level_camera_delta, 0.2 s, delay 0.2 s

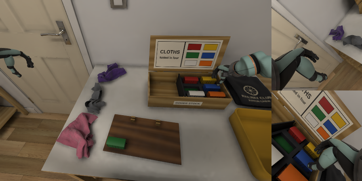R 406 443 481, -1 100 4, 2 -4 100, 39, tips 12 13 104, 18 65 105, 3 65 106. L -466 320 422, 0 100 -1, -16 -1 -99, 50, tips 13 -8 105, 18 -70 106, 4 -70 105. Base. Head 5 38. Camera 562, -1 73 68, 100 1 0

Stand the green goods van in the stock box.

R492494493500500500504t500498500i500502500m500502500 L500500500t500499500i500500500m500500500 B500500500
